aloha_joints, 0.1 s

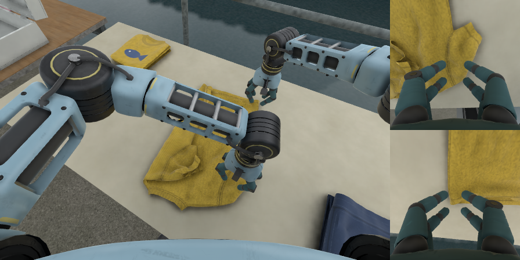R joints 90 31 -109 63 -83 72 141, 595 -237 59, 3 -1 -100, 35 94 0, 23, tips 19 -20 131, 19 19 131, -19 19 131, -19 -19 131. L joints 89 -7 -104 98 -92 77 -19, 292 -115 70, -1 1 -100, -56 -83 -1, 31, tips 19 24 131, 19 -24 131, -19 -24 131, -19 24 131. Torso joints 686. Base. Head 0 57. Camera 124 -2 573, 54 0 -84, 0 -100 0
[1.558, -0.121, -1.815, 1.704, -1.610, 1.343, -0.329, 0.28, 0.019, 0.024, 0.131, 0.019, -0.024, 0.131, -0.019, -0.024, 0.131, -0.019, 0.024, 0.131, 1.569, 0.548, -1.900, 1.099, -1.451, 1.253, 2.464, 0.21, 0.019, -0.020, 0.131, 0.019, 0.019, 0.131, -0.019, 0.019, 0.131, -0.019, -0.019, 0.131, 0.686, 0.000, 0.000, 0.000, -0.001, 0.999]

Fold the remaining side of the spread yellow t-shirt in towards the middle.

[1.517, -0.193, -1.845, 1.624, -1.638, 1.314, -0.348, 0.29, 0.019, 0.024, 0.131, 0.019, -0.024, 0.131, -0.019, -0.024, 0.131, -0.019, 0.024, 0.131, 1.526, 0.491, -1.897, 1.012, -1.449, 1.231, 2.438, 0.21, 0.019, -0.020, 0.132, 0.019, 0.020, 0.131, -0.019, 0.020, 0.131, -0.019, -0.020, 0.131, 0.686, 0.000, 0.000, 0.000, -0.001, 0.998]
